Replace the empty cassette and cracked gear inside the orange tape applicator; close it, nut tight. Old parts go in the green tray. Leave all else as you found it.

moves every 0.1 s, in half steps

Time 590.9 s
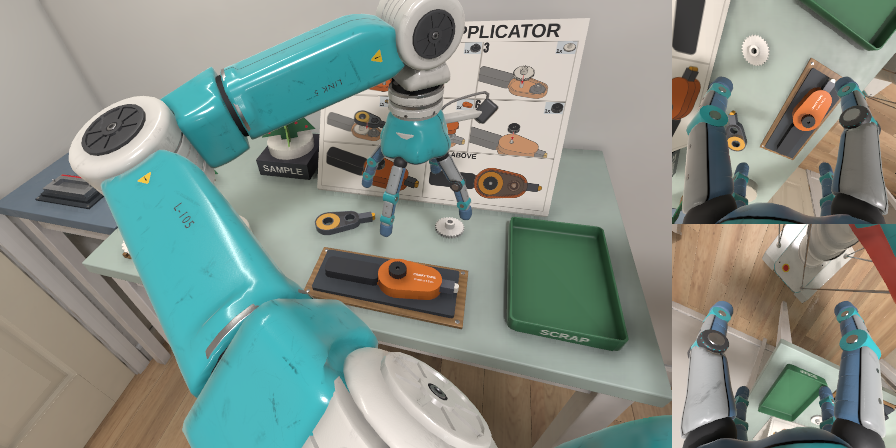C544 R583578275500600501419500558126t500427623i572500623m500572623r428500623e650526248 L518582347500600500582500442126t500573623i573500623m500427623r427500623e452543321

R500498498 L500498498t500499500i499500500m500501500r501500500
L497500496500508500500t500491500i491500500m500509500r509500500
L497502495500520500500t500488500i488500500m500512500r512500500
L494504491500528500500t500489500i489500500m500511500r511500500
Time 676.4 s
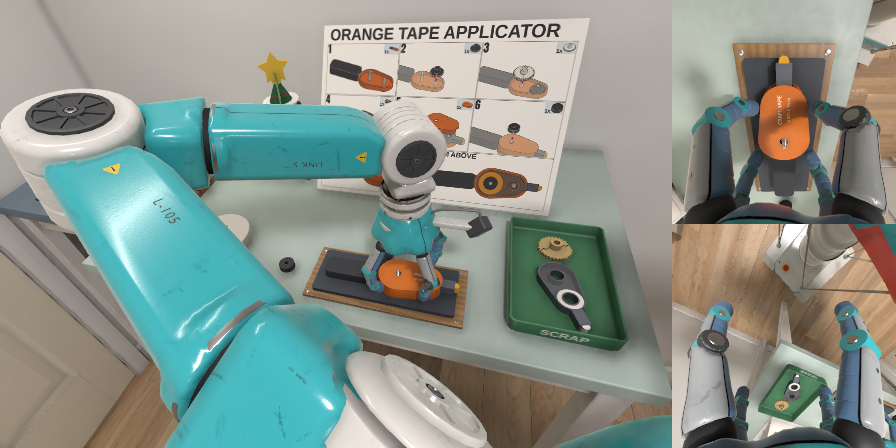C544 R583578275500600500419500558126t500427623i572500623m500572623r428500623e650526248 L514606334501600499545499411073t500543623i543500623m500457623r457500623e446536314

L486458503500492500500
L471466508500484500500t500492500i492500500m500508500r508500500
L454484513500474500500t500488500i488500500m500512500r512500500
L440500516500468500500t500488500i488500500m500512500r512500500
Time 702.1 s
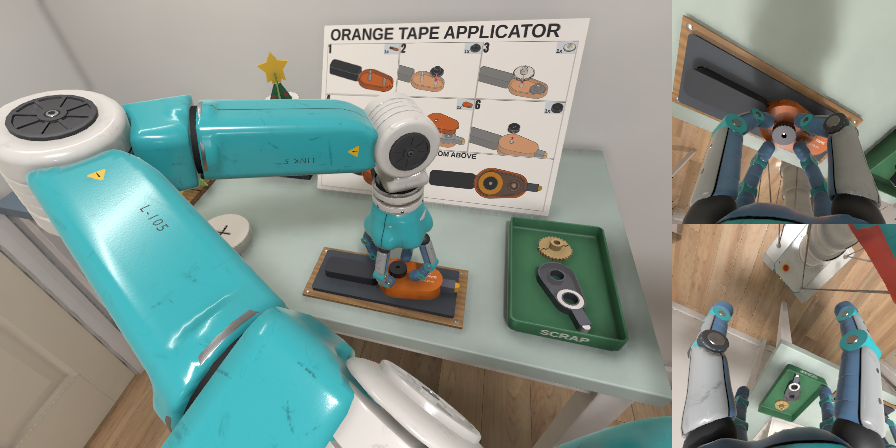C544 R583578275500600500419500558126t500427623i572500623m500572623r428500623e650526248 L512604334500600500557500582034t500524623i523500623m500476623r476500623e444536312

L500498498500388500500
L500498500500388500500
L500498500500388500500
L498498498502390500500
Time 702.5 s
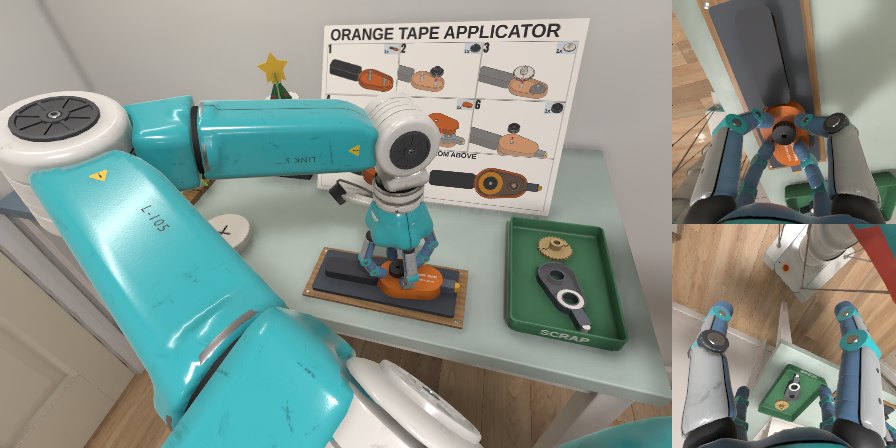C544 R583578275500600500419500558126t500427623i572500623m500572623r428500623e650526248 L512604334500600500468500595034t500524623i523500623m500476623r476500623e444536312

L498498498502388500500
L500496498500386500500
L500496500500388498500t500497500i497500500m500503500r503500500
L500498500500390500500t500496500m500504500r504500500
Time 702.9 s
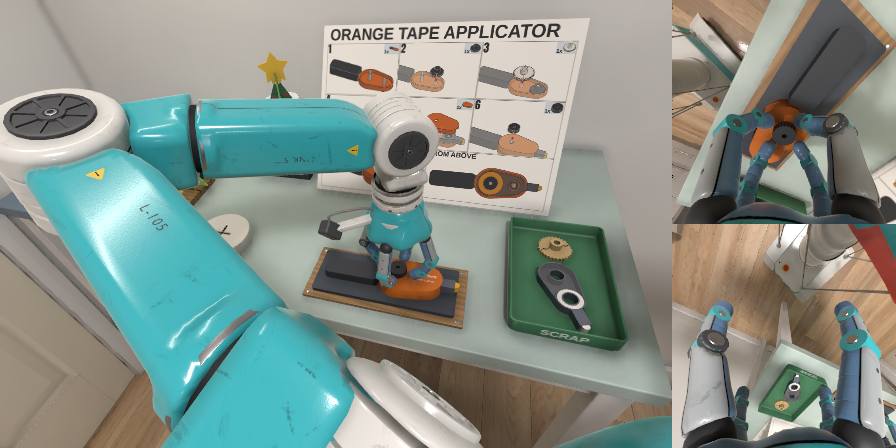C544 R583578275500600500419500558126t500427623i572500623m500572623r428500623e650526248 L512604334500600500408500540031t500522623i522500623m500477623r477500623e444536312

L500498498500396500500i496500500
L500498498500434500500t500496500i496500500m500504500r504500500
L498498498500474500500t500496500i496500500m500504500r504500500
Li496500500m500504500r504500500
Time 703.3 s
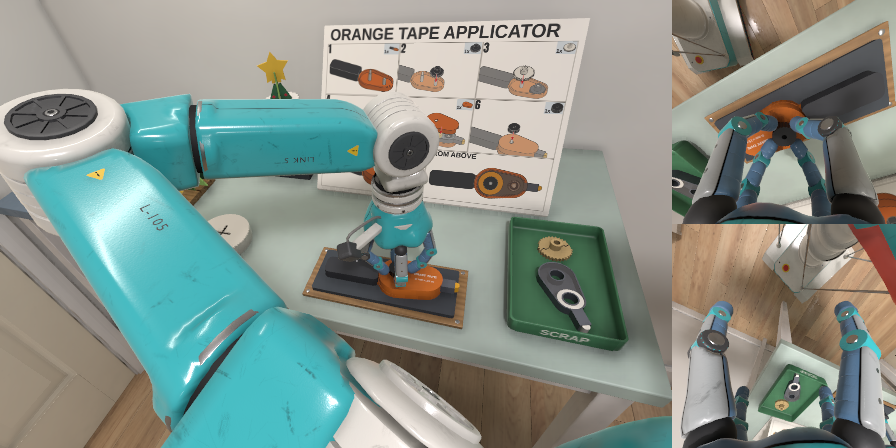C544 R583578275500600500419500558126t500427623i572500623m500572623r428500623e650526248 L512604334500600500400500501024t500518623i519500623m500481623r481500623e444536312

Lt500498499i497500498m500504498r504500498
L500498498500508500500t500493496i490500495m500511494r511500494
L500498498500546500500t500488494i483500491m500518490r518500490
L500496500500588500500t500490495i486500493m500515493r515500493
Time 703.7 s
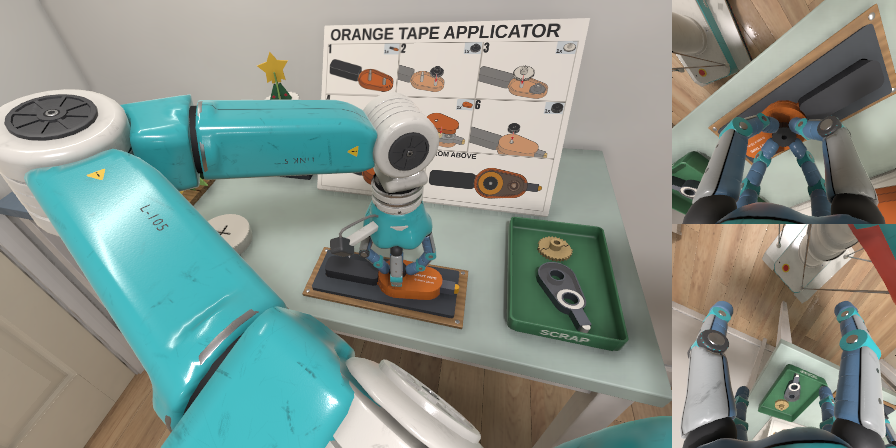C544 R583578275500600500419500558126t500427623i572500623m500572623r428500623e650526248 L512604334500600500403500524020t500517622i516500622m500483622r483500622e444536312

L500496500500608500500e500494500
L500496500500612500500
L500496498500612500500m500514493
L500498498500614500500
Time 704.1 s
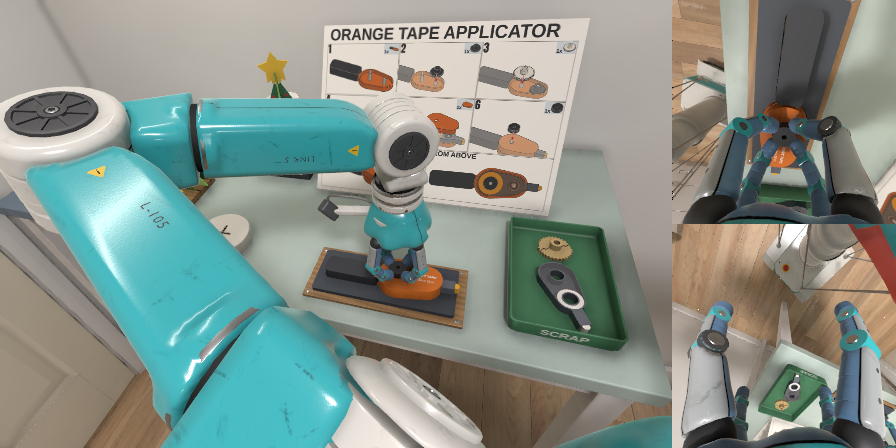C544 R583578275500600500419500558126t500427623i572500623m500572623r428500623e650526248 L512604334500600500452500587020t500517622i516500622m500483622r483500622e444535312

L500496498500614500500
L500496498500612500500
L500496498500614500500
L500496498500612500500
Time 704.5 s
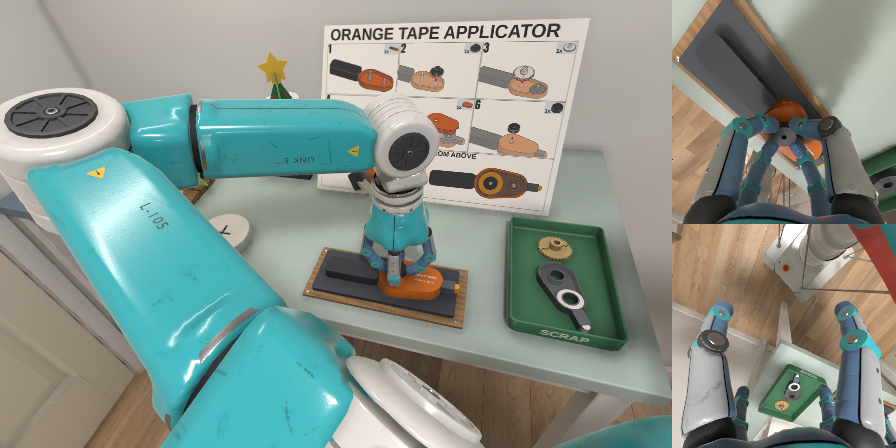C544 R583578275500600500419500558126t500427623i572500623m500572623r428500623e650526248 L512604334500600500533500594020t500517622i516500622m500483622r483500622e444536312

L500496498500612500500
L500496498500612500500
L500496498500612500500
L500496498500612500500
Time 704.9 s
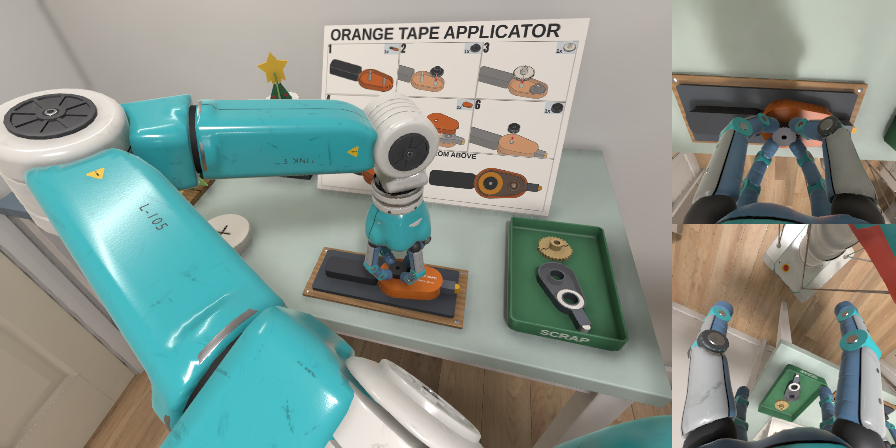C544 R583578275500600500419500558126t500427623i572500623m500572623r428500623e650526248 L512604334500600500592500540020t500517622i516500622m500483622r483500622e444536312

L500496500500612500500
L500496500500612500500
L500496498500614500500
L500496498500614500500
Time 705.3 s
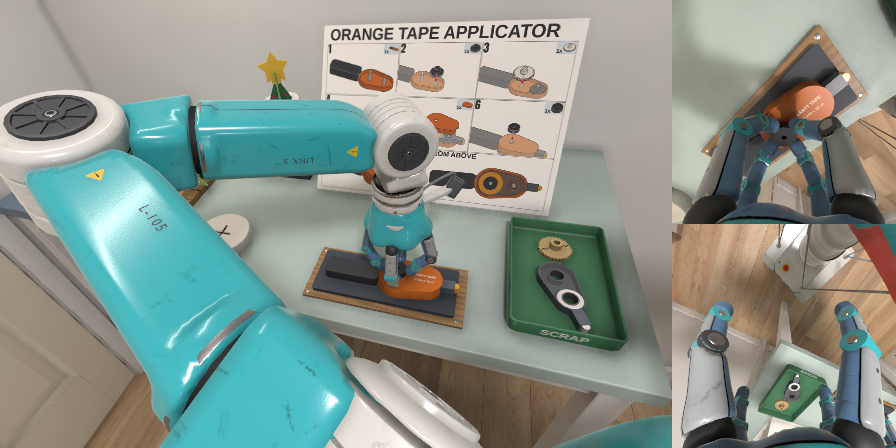C544 R583578275500600500419500558126t500427623i572500623m500572623r428500623e650526248 L512604334500600500595500469020t500517622i516500622m500483622r483500622e444536312

L500496498500612502500
L500498498500612502500
L500498498498612500500
L498496498498612500500
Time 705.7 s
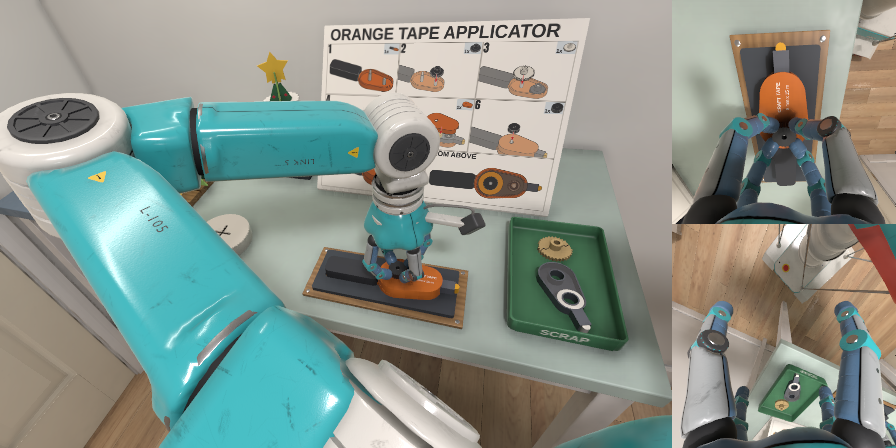C544 R583578275500600500419500558126t500427623i572500623m500572623r428500623e650526248 L512604334500600500541500409020t500517622i516500622m500483622r483500622e444537312

L498496500500612500500
L500496500500612500500
L500496498500614500500e502494500
L500496498500612500500
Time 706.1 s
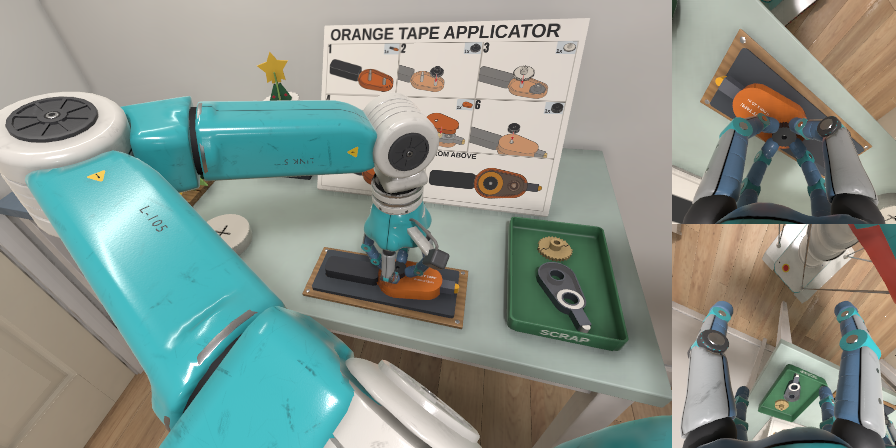C544 R583578275500600500419500558126t500427623i572500623m500572623r428500623e650526248 L512604334500600500450500413020t500517622i516500622m500483622r483500622e444536312

L500496500500612500500
L500498500500604500500t500493497i490500496m500511495r511500495
L500498498500566500500t500498499i497500499m500504499r504500499
L500496498500516500500t500501500i501500500m500499500r499500500
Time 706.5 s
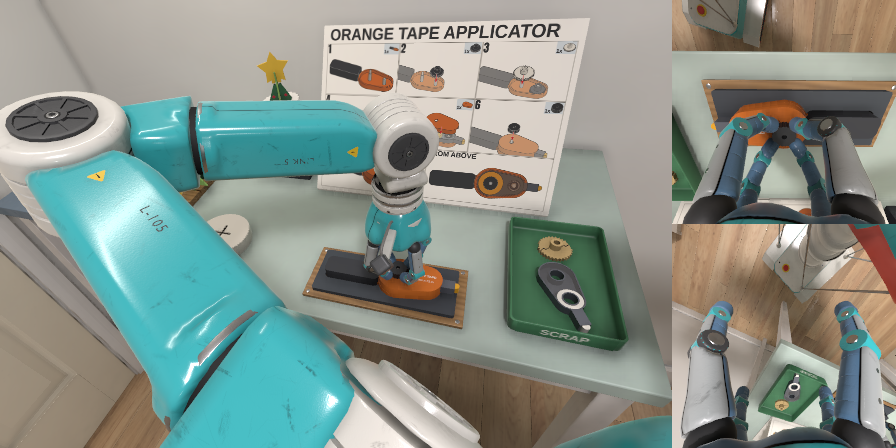C544 R583578275500600500419500558126t500427623i572500623m500572623r428500623e650526248 L512604334500600500411500455022t500517622i517500622m500482623r482500623e444536312

L500496498500456500500t500502500i502500500m500498500r498500500
L498496500500410500500t500503500i503500500m500497500r497500500
L498498498500392500500t500503500i503500500m500497500r497500500
L500498498500390500500
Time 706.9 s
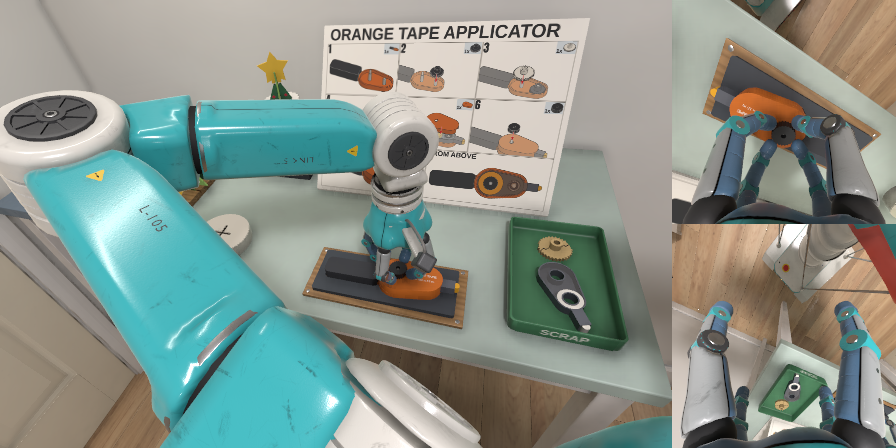C544 R583578275500600500419500558126t500427623i572500623m500572623r428500623e650526248 L512604334500600500454500411028t500521623i520500622m500479623r479500623e444536312

L500498498500388500500t500502500i502500500m500498500r498500500
L500498500502388500500t500502500i502500500m500498500r498500500
L500498500502388500500t500502500i503500500m500498500
L500496498500388500500
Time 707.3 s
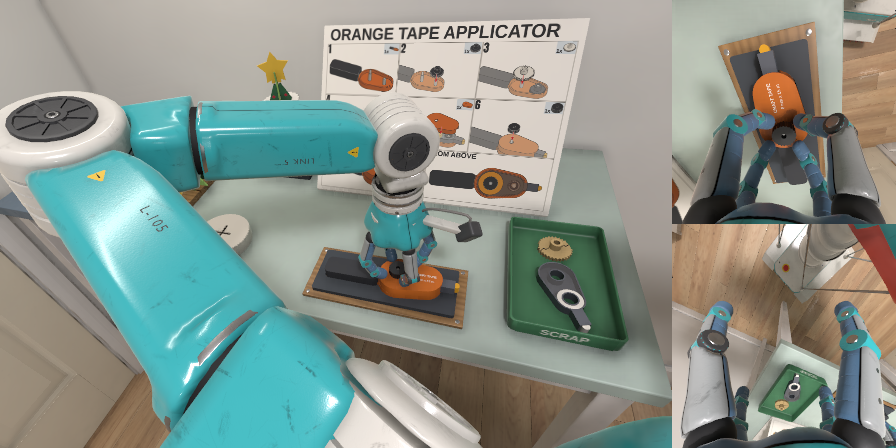C544 R583578275500600500419500558126t500427623i572500623m500572623r428500623e650526248 L512604334500600500535500406033t500523623i523500622m500477623r477500623e444536312

L500496498500388500500r499500500
L500498498500388500500t500501501i501500501
L498498498502388500500
L498498500502388500500
